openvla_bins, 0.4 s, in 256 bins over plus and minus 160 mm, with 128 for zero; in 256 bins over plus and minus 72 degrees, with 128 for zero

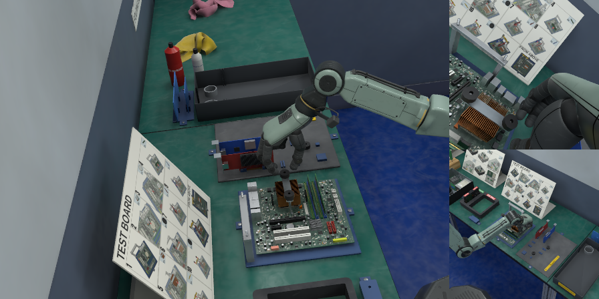R 153 41 1420, 12 79 60, -99 13 3, 30, tips 19 32 149, 31 81 150, 8 81 150, -13 48 80. Base. Camera 991, -12 -79 -61

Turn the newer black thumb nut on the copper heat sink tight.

125 149 101 128 128 128 65 128 128 128 128 127 128 129 129 128 128 128 128 128 128 128
